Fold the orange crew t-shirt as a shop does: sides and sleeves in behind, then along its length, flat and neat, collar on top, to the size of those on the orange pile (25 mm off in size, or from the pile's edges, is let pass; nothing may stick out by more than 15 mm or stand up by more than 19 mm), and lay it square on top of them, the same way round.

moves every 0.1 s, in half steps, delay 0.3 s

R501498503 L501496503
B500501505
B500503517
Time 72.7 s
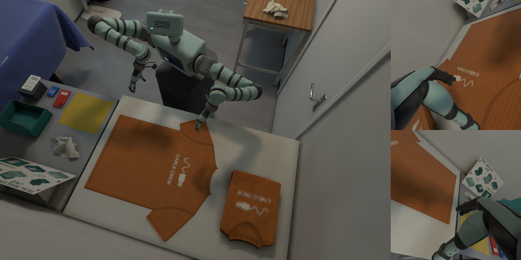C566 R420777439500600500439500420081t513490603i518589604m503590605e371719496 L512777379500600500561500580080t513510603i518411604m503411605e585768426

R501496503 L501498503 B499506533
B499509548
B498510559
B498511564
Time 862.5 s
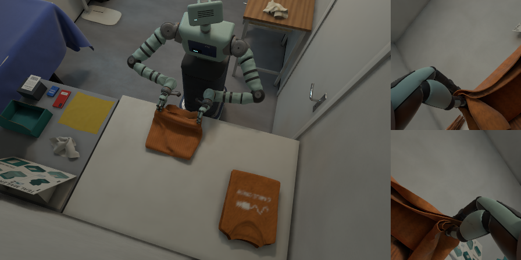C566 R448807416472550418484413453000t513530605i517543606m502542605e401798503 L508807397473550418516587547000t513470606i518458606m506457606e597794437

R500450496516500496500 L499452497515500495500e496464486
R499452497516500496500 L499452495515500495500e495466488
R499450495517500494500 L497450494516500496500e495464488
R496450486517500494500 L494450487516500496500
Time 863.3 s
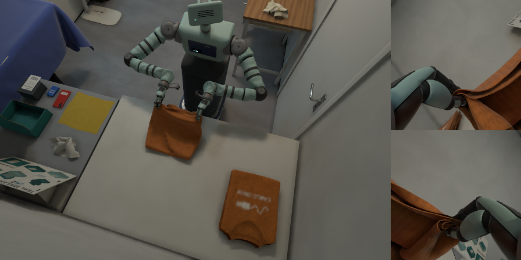C566 R448791413477568430478427436000t513530605i517542606m502542605e399786498 L506791394476567430521574564000t513470606i518458606m506457606e597781432

R492450474516500496500e507452479 L492450474516500496500
R491454472515500495500 L489454471515500495500
R488460468512500495500 L488460468512500495500
R488462465512500495500 L488462465511500497500
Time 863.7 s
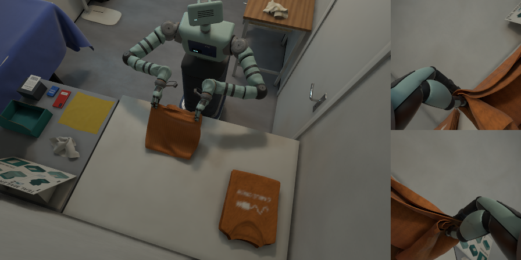C566 R446782408479576438476435428000t513530605i517542606m502542605e400777493 L505782388479575438524566572000t513470606i518458606m506457606e594772430

R489462464512500495500 L489462464511500497500
R489464466511500497500 L489462466513500498500
R489466466511500497500 L489464466512500495500
R487472463509498496500 L487470463509500496500
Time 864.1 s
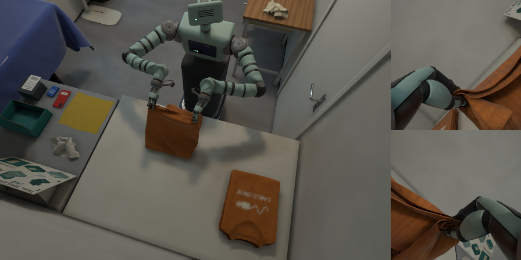C566 R443773400482584448473445421000t513530605i517542606m502542605e403769489 L502773380483583447526555579000t513470606i518458606m506457606e589764428

R486478460509500496500 L486478460508500498500
R486482460508500498500 L486484460508500498500
R486484460508500498500 L488484461509500496500
R486484460508500498500 L486484460509500496500
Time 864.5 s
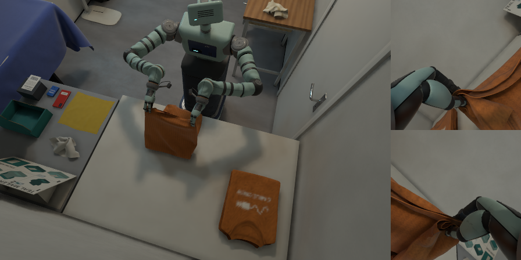C566 R440766391485589456472454416000t513530605i517542606m502542605e407763484 L499766372485588455528547584000t513470606i518458606m506457606e583759427

R486484460508500498500 L486486460508500498500
R487498463505500499500 L490498462505500499500
R488512465503500499500 L489510464503500499500
R488516465503502499500 L489518464503500499500
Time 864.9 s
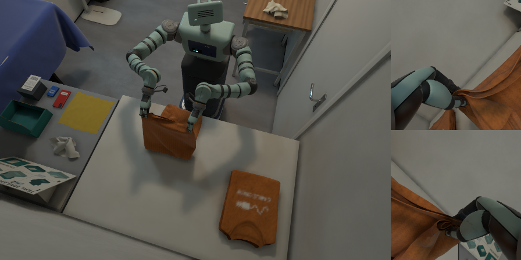C566 R437763382488592463471461413000t513530605i517542606m502542605e414759478 L496763362488592463529539587000t513470606i518458605m506457606e574756426

R488518465503502499500 L489518466501500498500
R488518465502500501500 L489518466501498498500
R488516468502500501500 L488516468503498499500
R492510482 L494508483
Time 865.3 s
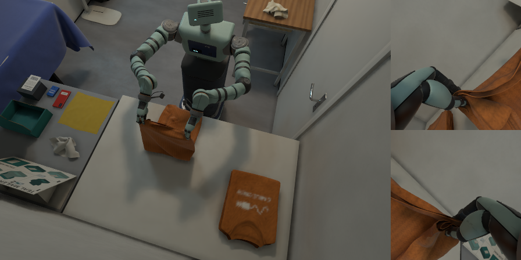C566 R434765373489594467470466411000t513530605i517542606m502542605e421758474 L493765353488594467530535589000t513470606i518458605m506457606e565755427

L499502497
L502498504498500499500
hold
hold
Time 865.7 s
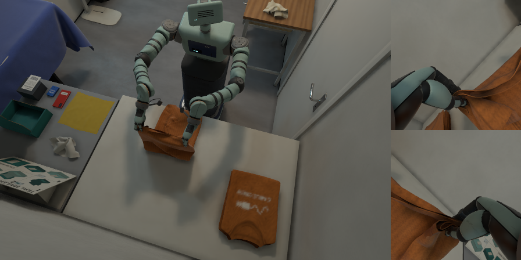C566 R432769366490595470470468410000t513530605i517542606m502542605e427757470 L490769346489595469530532590000t513470606i518458605m506457606e557755428

hold
R502498504
L503498506
R501498505
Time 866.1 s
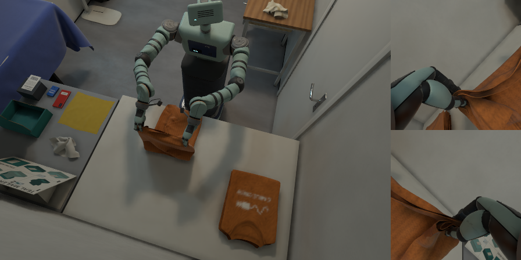C566 R432769366489594469470467410000t513530605i517542606m502542605e427757470 L491769346490594469530533590000t513470606i518458605m506457606e557755428

L502496504
hold
hold
hold
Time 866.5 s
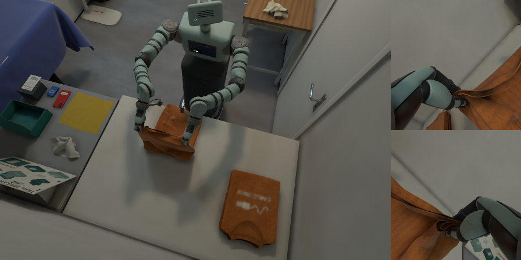C566 R432769366489594469470467410000t513530605i517542606m502542605e427757470 L491769346490594469530533590000t513470606i518458605m506457606e558755427

B504500500
B515500500
B527500500
B537500499
B544500499
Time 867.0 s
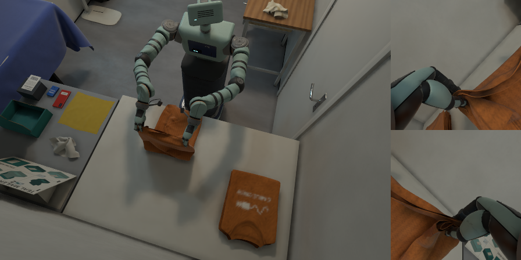C566 R432769366489594469470467411000t513530605i517542606m502542605e427757470 L491769346490594469530533590000t513470606i518458605m506457606e557755427

B546499499
B544499499
B537500500
B527500500
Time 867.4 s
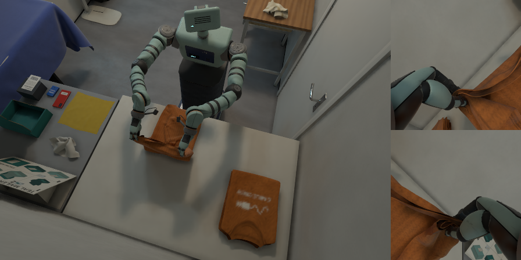C566 R427770351489595469470467410000t513530605i517542606m502542605e423758455 L485770331490595469530533590000t513470606i518458605m506457606e552755413

B515500500
hold
hold
hold
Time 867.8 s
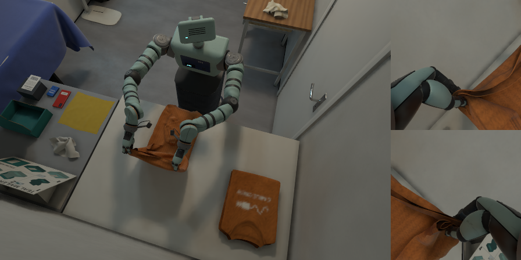C566 R421770335489595469470468410000t513530605i517542606m502542605e416757440 L479770315490595469530533590000t513470606i518458605m506457606e548755397

hold
R499504497501500498500
hold
hold
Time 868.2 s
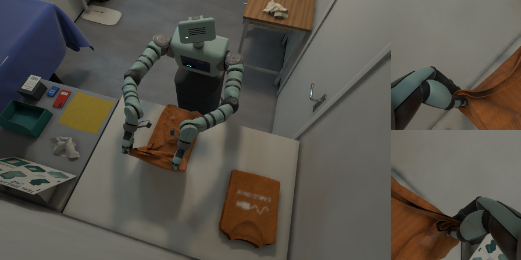C566 R421769335489594469470467411000t513530605i517542606m502542605e416757439 L480768316489594468530533589000t513470606i518458605m506457606e547755396

hold
hold
hold
hold
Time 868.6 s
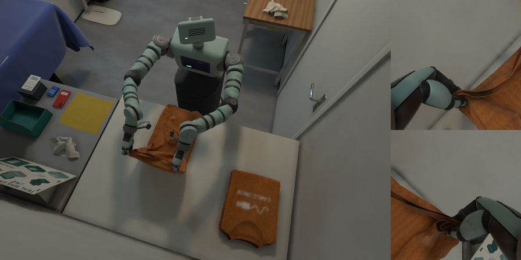C566 R421770334490595469469468410000t513530605i517542606m502542605e416757439 L479770315490594469530533590000t513470606i518458605m506457606e547755396

hold
hold
hold
hold
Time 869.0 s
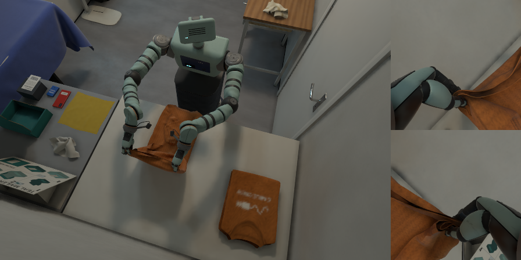C566 R421770335490595469469468410000t513530605i517542606m502542605e416757439 L480769315490594469530533590000t513470606i518458605m506457606e547755396

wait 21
B501500500
B508500500
B521500500
B531500500
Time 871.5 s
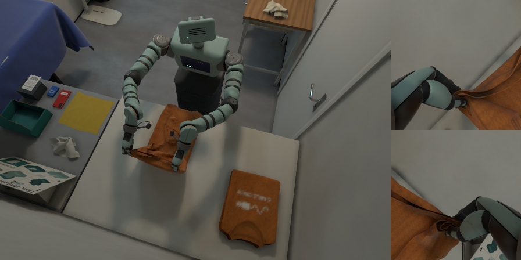C566 R421769335490595469469468410000t513530605i517542606m502542605e416757439 L480769315490594469530533590000t513470606i518458605m506457606e547755396

B535500500
B531500499
B521500499
hold
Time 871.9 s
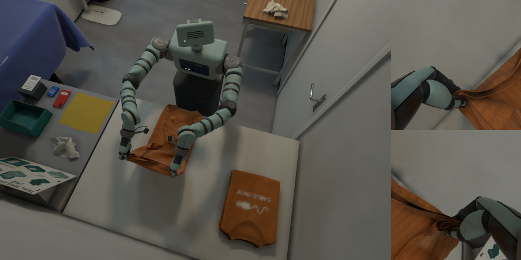C566 R418770325490595469470468410000t513530605i517542606m502542605e414757431 L477769305490594469530533590000t513470606i518458605m506457606e543755388

hold
hold
hold
hold
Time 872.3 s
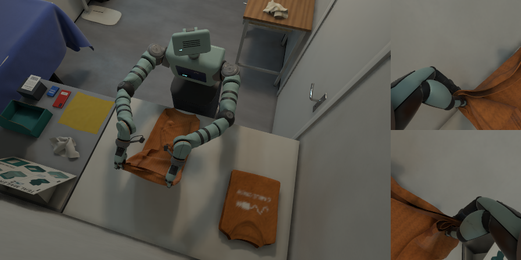C566 R415770318490595469469468411000t513530605i517542606m502542605e410757423 L473770298490594469530533590000t513470606i518458605m506457606e542755379

hold
hold
hold
hold
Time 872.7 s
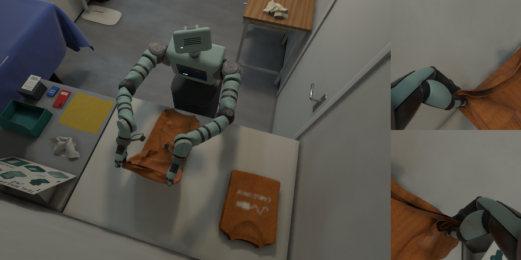C566 R415770318490595469469468410000t513530605i517542606m502542605e411758423 L474770298490595469530533590000t513470606i518458605m506457606e541755380

hold
hold
L501498503
hold
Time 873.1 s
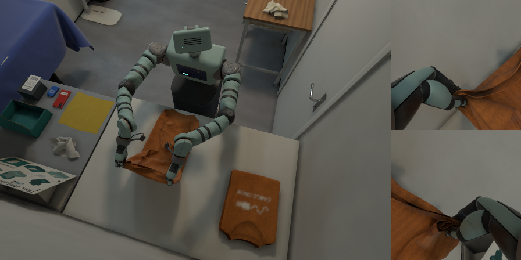C566 R415769319490595469469467411000t513530605i517542606m502542605e410757423 L474769299490594469530533589000t513470606i518458605m506457606e541755379

hold
hold
hold
hold
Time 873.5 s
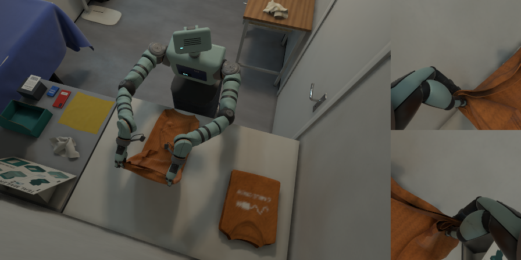C566 R415770318490595469469468411000t513530605i517542606m502542605e411757423 L474769298490594469530533589000t513470606i518458605m506457606e541755379

hold
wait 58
R498518503495500501500 L498520503495500501500
R494542503491500504500 L496544502491500504500
R492552502491500504500 L495552501491500504500
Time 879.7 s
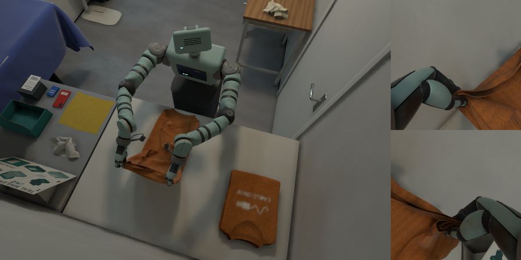C566 R415769318490595469469468411000t513530605i517542606m502542605e411757423 L474769299490594469530533589000t513470606i518458605m506457606e541755379

R492552502489500503500 L492552502489500503500
R494550503489498503500 L492550502489500503500
R495548501489498503500 L495548501491500504500
R494546499489500503500 L496548500491502504500
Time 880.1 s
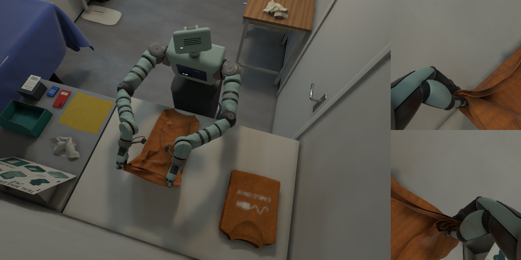C566 R414779318487592463470461413000t513530605i517542606m502542605e407764424 L473779298488592463529539587000t513470606i518458605m506457606e544761379

R494544499491500504500 L496544500491502504500
R497526501 L497526501
R501506503
hold
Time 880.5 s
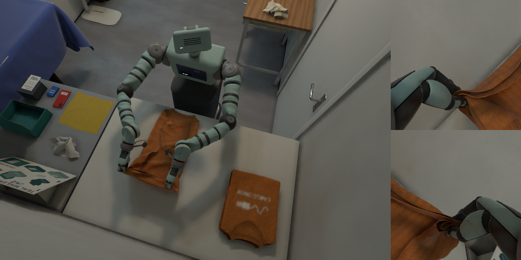C566 R412790317485589456472454416000t513530605i517542606m502542605e404772427 L471790297485589456529546584000t513470606i518458606m506457606e546769379

hold
hold
hold
R499496502
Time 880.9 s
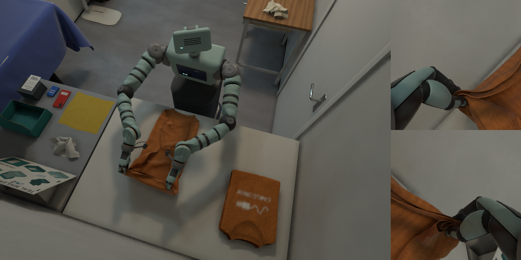C566 R412792317485588455472452417000t513530605i517542606m502542605e403774428 L470793297484588455528548583000t513470606i518458606m506457606e546771379

R499494502 L502494501498498499500
hold
L501496503
hold
hold
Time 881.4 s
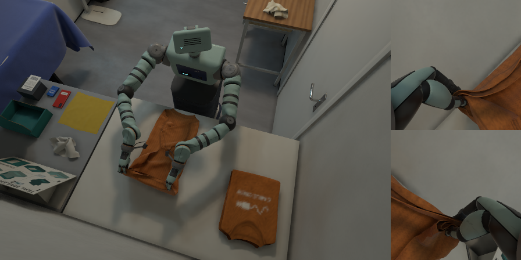C566 R411792317485588455472453417000t513530605i517542606m502542605e403774427 L470792297485588455528548583000t513470606i518458606m506457606e545771379

hold
B506500500
B517500500
B526500500
B530500500
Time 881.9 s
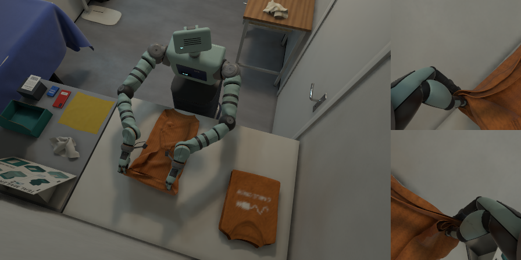C566 R411792317485588455472453417000t513530605i517542606m502542605e403774427 L470792297485588454528548583000t513470606i518458606m506457606e545771379

B525500499
B512500499
hold
hold
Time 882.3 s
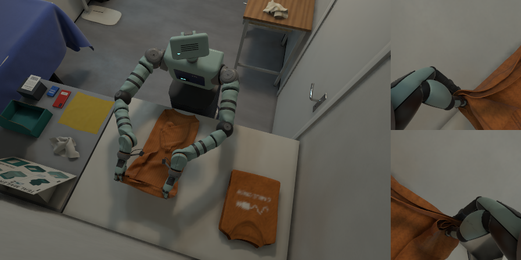C566 R407793305485588455472453416000t513530605i517542606m502542605e401774418 L466793285485588455528548583000t513470606i518458606m506457606e541771370

hold
hold
hold
hold
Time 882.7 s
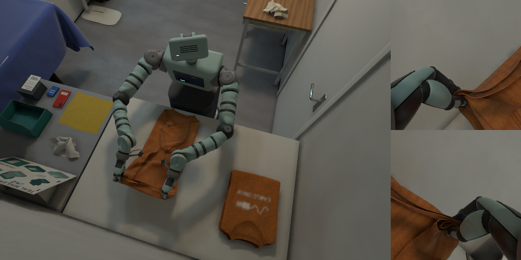C566 R407791306485588454472452417000t513530605i517542606m502542605e399774416 L466791286485587454528549583000t513470606i518458606m506457606e542771366

hold
hold
hold
hold
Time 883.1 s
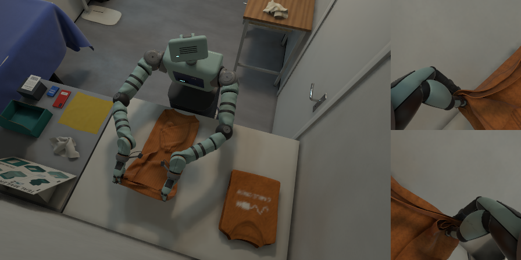C566 R407793304485588455472453416000t513530605i517542606m502542605e399774415 L466793284485588455528548583000t513470606i518458606m506457606e541771366

hold
hold
hold
hold
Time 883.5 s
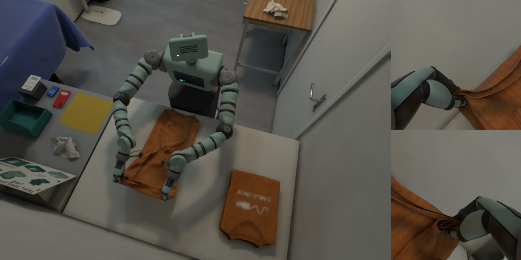C566 R407792305485588455472452417000t513530605i517542606m502542605e399774415 L466792284485588454528548583000t513470606i518458606m506457606e541771367

hold
hold
hold
hold
hold
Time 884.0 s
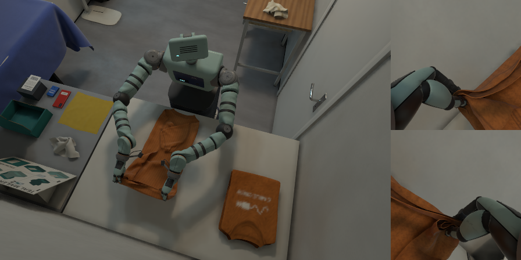C566 R407792304485588455472453417000t513530605i517542606m502542605e399774415 L466792284485588454528548583000t513470606i518458606m506457606e541771367

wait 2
R499508497 L499508497
R496522491497500501500 L496522491
R495528488 L495528488497500501500
R495528488497500501500 L497528489
R497526489 L496528491
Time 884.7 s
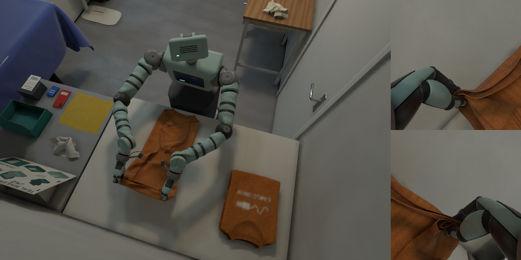C566 R407794304485588455472452417000t513530605i517542606m502542605e400775415 L466794283485588454528548583000t513470606i518458606m506457606e540772367

R496526491497500501500 L499526490497500501500
R495528493 L498526492
R498530492495500501500 L497530494496500502500
R497530494 L499532495
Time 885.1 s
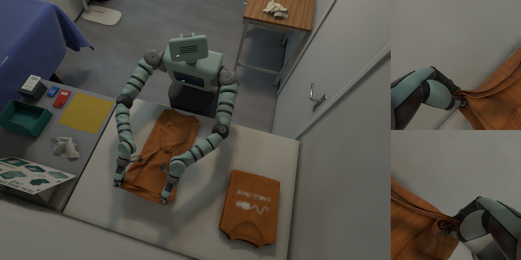C566 R406800300484587454472451417000t513530605i517542606m502542605e403777414 L464800280485587454528549583000t513470606i518458606m506457606e536774368

R499530495497500501500 L500530496496500500500
R501526498497500501500 L498526499496500500500
R502524501497500501500 L502524501497500501500
R501524503 L502524504
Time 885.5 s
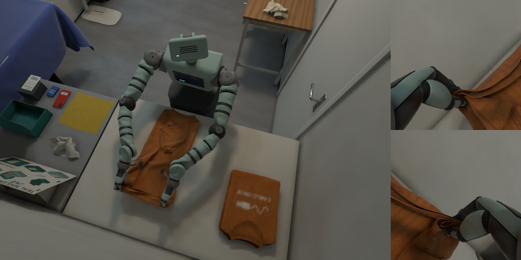C566 R404809297484586451473449419000t513530605i517542606m502542605e407780412 L463809277484586451528551581000t513470606i518458606m506457606e532778369

R500522504497500501500 L502522504499500502500
R501512505 L501512505
hold
hold
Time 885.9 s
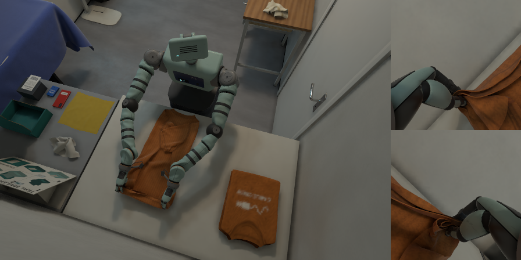C566 R404815296484585450473447419000t513530605i517542606m502542605e410783412 L463815276483585450527553580000t513470606i518458606m506457606e529780371

hold
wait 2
L505494507
R502494508
hold
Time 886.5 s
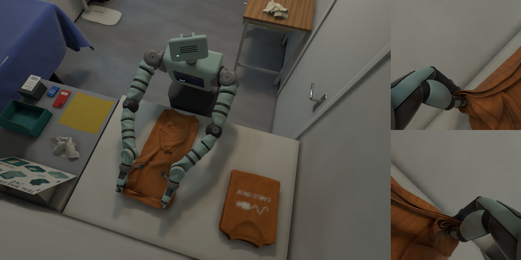C566 R404816297483585449473447420000t513530605i517542606m502542605e410784412 L463816276483585450527553580000t513470606i518458606m506457606e528781371

R501496505 L500496507
hold
hold
hold
